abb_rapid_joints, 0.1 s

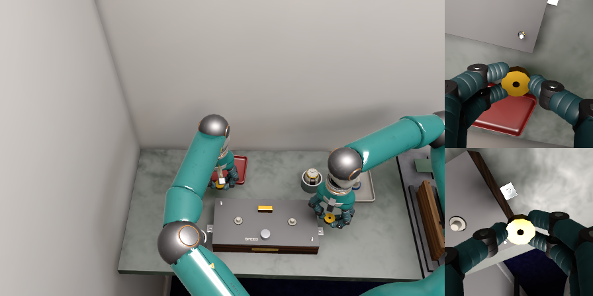R joints 132 58 -64 121 113 -98 -122, 386 -67 914, 0 1 -100, -80 -60 0, 16, tips 0 -18 144, 12 17 146, -12 15 146. L joints 144 52 -102 69 -62 87 115, 621 131 895, -1 0 -100, 32 95 0, 16, tips 0 16 144, 12 -17 146, -12 -16 146. Torso joints 294. Base. Camera -27 391 1963, 56 -24 -79, -45 -89 -4
T_ROB_R: MoveAbsJ [132.1,58.4,-64.4,120.7,113.4,-98.0,-122.0], vmax, fine, tool0;
T_ROB_R: g_MoveTo 16.2;
T_ROB_R: Set_thumb [0.0,-17.5,144.4];
T_ROB_R: Set_index [11.5,16.5,146.2];
T_ROB_R: Set_middle [-11.5,15.0,146.2];
T_ROB_L: MoveAbsJ [144.4,51.7,-102.2,69.2,-62.4,87.5,114.6], vmax, fine, tool0;
T_ROB_L: g_MoveTo 15.8;
T_ROB_L: Set_thumb [0.0,16.4,143.9];
T_ROB_L: Set_index [11.5,-16.9,145.6];
T_ROB_L: Set_middle [-11.5,-16.2,146.1];
Set_torso [293.6];
Set_base [0.0,0.0,0.0];

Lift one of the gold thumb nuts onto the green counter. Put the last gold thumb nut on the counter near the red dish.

T_ROB_R: MoveAbsJ [128.9,65.2,-66.6,124.8,111.1,-95.3,-107.8], vmax, fine, tool0;
T_ROB_R: g_MoveTo 1.2;
T_ROB_R: Set_thumb [0.0,10.8,129.7];
T_ROB_R: Set_index [11.5,-8.5,134.3];
T_ROB_R: Set_middle [-11.5,-8.0,135.3];
T_ROB_L: MoveAbsJ [140.1,50.0,-101.4,67.7,-64.8,84.8,103.3], vmax, fine, tool0;
T_ROB_L: g_MoveTo 1.4;
T_ROB_L: Set_thumb [0.0,-9.9,129.4];
T_ROB_L: Set_index [11.5,4.6,136.0];
T_ROB_L: Set_middle [-11.5,6.9,135.9];
Set_base [0.0,0.1,0.0];
